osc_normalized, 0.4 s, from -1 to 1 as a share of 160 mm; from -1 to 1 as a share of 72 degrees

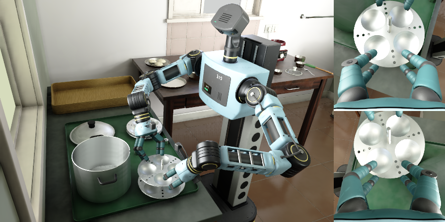R 494 144 103, -4 56 -83, 100 7 0, 50, tips 19 -33 131, 19 33 131, -19 33 131, -19 -33 131. L 471 297 102, 12 -56 -82, -98 -22 0, 50, tips 19 33 131, 19 -33 131, -19 -33 131, -19 33 131. Base. Camera 848 902 767, -41 -77 -49, -89 45 4

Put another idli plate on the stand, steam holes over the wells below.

[0.001, -0.003, -0.097, 0.001, -0.001, 0.004, 0.11, 0.000, 0.000, 0.000, 0.000, 0.000, 0.000, 0.000, 0.000, 0.000, 0.000, 0.000, 0.000, -0.003, 0.000, -0.101, 0.001, -0.004, 0.004, 0.10, 0.000, 0.000, 0.000, 0.000, 0.000, 0.000, 0.000, 0.000, 0.000, 0.000, 0.000, 0.000, 0.000, 0.000, 0.000]
